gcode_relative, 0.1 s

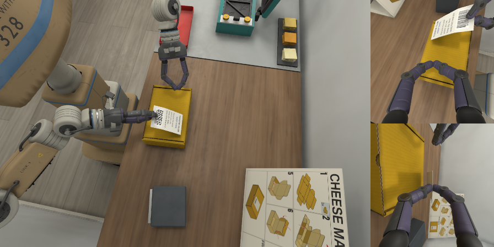R 421 -151 162, 86 33 -39, 41 1 91, 0, tips 0 -6 145, 0 6 146. L 482 -23 146, 19 -64 -75, -96 -29 0, 0, tips 0 9 145, 0 -4 146. Base. Camera 568 -358 724, -6 33 -94, 99 13 -2

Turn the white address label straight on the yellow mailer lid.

T1 G91 G1 X0.6 Y4.5 Z-1.3 A-0.2 B-0.1 C-0.2 S0.0
T2 G91 G1 X-0.1 Y0.4 Z0.1
